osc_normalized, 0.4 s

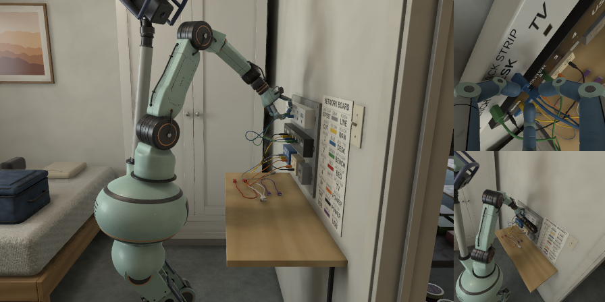R 566 163 1146, 63 -21 -75, -75 13 -65, 29, tips 0 -22 132, 19 12 133, -19 11 133. Base. Camera -144 -1226 1344, 29 93 -23, 96 -30 1

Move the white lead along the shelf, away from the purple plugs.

[-0.298, 0.005, 0.175, -0.021, -0.018, 0.070, 0.60, 0.000, 0.000, 0.000, 0.000, 0.000, 0.000, 0.000, 0.000, 0.000, 0.000, 0.000, 0.000]
